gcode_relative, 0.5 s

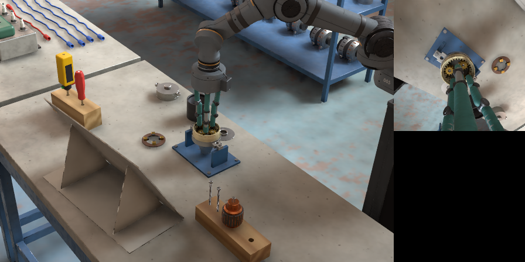R 596 -336 916, 1 1 -100, 99 -17 1, 31. Base. Camera 1571 839 1953, -51 -64 -57, -79 61 2

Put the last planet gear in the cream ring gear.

G91 G1 X-7.3 Y-2.6 Z20.3 A-0.1 B-0.1 C-1.3 S34.5
